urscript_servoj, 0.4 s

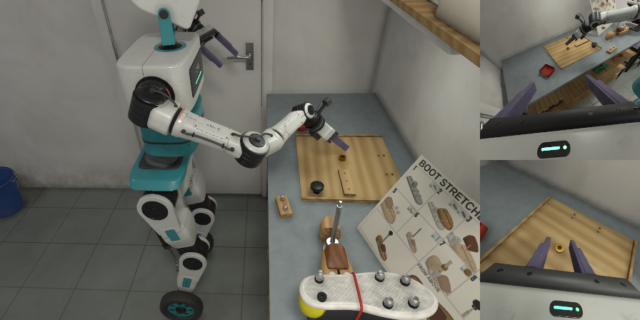R joints 65 7 -79 69 -147 52 46, 666 71 90, 65 31 -70, 43 -90 0, 48. L joints -40 27 108 143 -56 101 -20, 203 378 321, 74 -32 -59, -41 -91 -2, 128. Torso joints 390. Base. Camera 376 -1037 843, -8 79 -60, 100 7 -4
servoj([1.1403, 0.1174, -1.3756, 1.1985, -2.5570, 0.9144, 0.7971]) # right
rq_move(159) # right
servoj([-0.7013, 0.4789, 1.8921, 2.5039, -0.9812, 1.7698, -0.3452]) # left
rq_move(0) # left
set_torso([0.390])
set_base([0.000, 0.000, 0.0000])

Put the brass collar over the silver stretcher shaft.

servoj([1.1194, 0.0891, -1.3824, 1.1137, -2.5623, 0.8535, 0.7739]) # right
rq_move(156) # right
set_base([0.000, 0.000, 0.0003])
